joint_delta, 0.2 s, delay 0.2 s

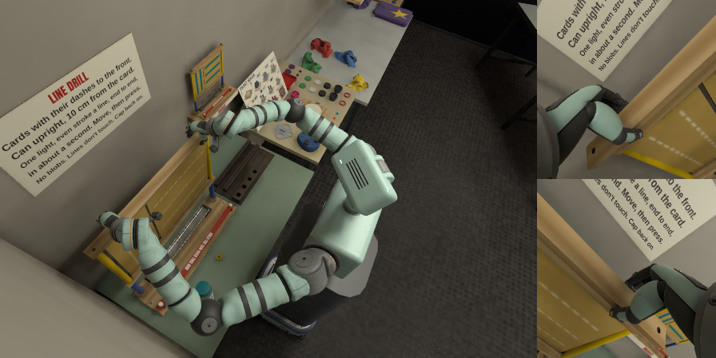R joints 98 30 -62 78 82 -101 97, 588 10 624, 26 0 -97, 97 1 26, 29, tips 13 15 104, 18 57 105, 4 58 105. L joints 60 68 -19 83 89 -90 44, 587 409 624, 26 0 -97, -97 0 -26, 29, tips 12 -16 104, 18 -57 105, 3 -58 105. Torso joints 446. Base. Camera 94 550 1481, 18 -52 -84, -88 -47 10

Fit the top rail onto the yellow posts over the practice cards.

R499485502454485527460485t503527492i499483494m500491497 L525474485456488501479485t503472491i499517495m501510497 B500500500
